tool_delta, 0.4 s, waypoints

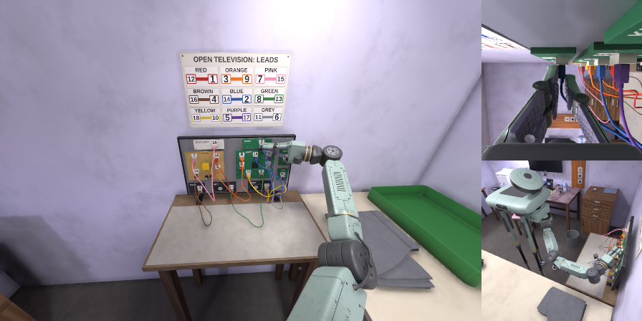R 110 262 631, -95 -3 30, -3 100 -1, 8. Base. Head -3 27. Camera 566, 0 45 89, 100 0 0

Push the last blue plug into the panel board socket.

R500501502500501501515 B500500500
